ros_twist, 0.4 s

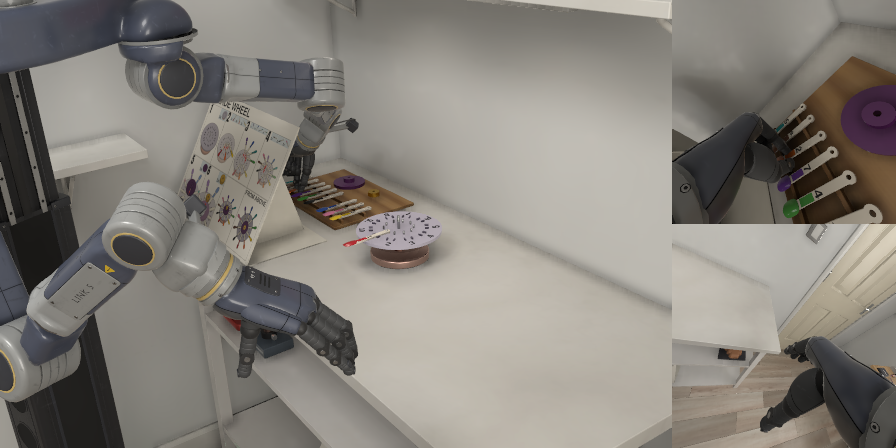R 568 -68 1009, 1 13 -99, 77 63 9, 96, tips 15 -12 123, 21 106 124, 4 106 125, -13 107 122, -28 104 102. L -93 717 827, -6 -16 -99, 93 -37 0, 0, tips 15 -36 124, 16 -56 126, 7 -44 67, -9 -40 60, -21 -39 55. Base. Camera 1067 -600 1496, -57 71 -41, 80 60 -7

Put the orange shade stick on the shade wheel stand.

right_twist: {linear: {x: 0.000, y: 0.000, z: 0.000}, angular: {x: 0.00, y: 0.00, z: 0.00}}
right_gripper: {position: 0.096}
right_thumb: {thumb_x: 0.000, thumb_y: 0.000, thumb_z: 0.000}
right_index: {index_x: 0.000, index_y: 0.000, index_z: 0.000}
right_middle: {middle_x: 0.000, middle_y: 0.000, middle_z: 0.000}
right_ring: {ring_x: 0.000, ring_y: 0.000, ring_z: 0.000}
right_little: {little_x: 0.000, little_y: 0.000, little_z: 0.000}
left_twist: {linear: {x: 0.067, y: -0.024, z: 0.078}, angular: {x: 0.00, y: 0.00, z: 0.16}}
left_gripper: {position: 0.000}
left_thumb: {thumb_x: 0.000, thumb_y: 0.000, thumb_z: 0.000}
left_index: {index_x: 0.000, index_y: 0.000, index_z: 0.000}
left_middle: {middle_x: 0.000, middle_y: 0.000, middle_z: 0.000}
left_ring: {ring_x: 0.000, ring_y: 0.000, ring_z: 0.000}
left_little: {little_x: 0.000, little_y: 0.000, little_z: 0.000}
cmd_vel: {linear: {x: 0.000, y: 0.000}, angular: {z: 0.002}}
